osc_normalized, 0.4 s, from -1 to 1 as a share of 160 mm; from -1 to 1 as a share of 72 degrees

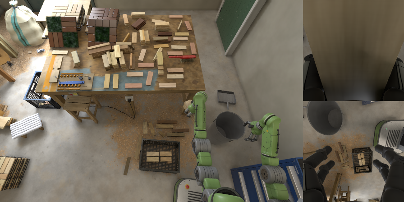R 559 -148 933, 0 0 -100, -100 0 0, 90, tips 18 -53 147, 18 53 147, -18 53 147, -18 -53 147. L 659 264 899, 0 0 -100, -58 81 0, 43, tips 18 29 145, 18 -30 146, -18 -31 146, -18 29 146. Base. Camera 114 517 2091, 45 6 -89, 16 -99 2

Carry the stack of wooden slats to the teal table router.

[0.000, 0.000, 0.000, 0.000, 0.000, 0.000, -0.43, 0.000, 0.000, 0.000, 0.000, 0.000, 0.000, 0.000, 0.000, 0.000, 0.000, 0.000, 0.000, 0.000, 0.000, 0.000, 0.000, 0.000, 0.000, 0.54, 0.000, 0.000, 0.000, 0.000, 0.000, 0.000, 0.000, 0.006, 0.000, 0.000, 0.000, 0.000, -0.025, 0.076, -0.002]
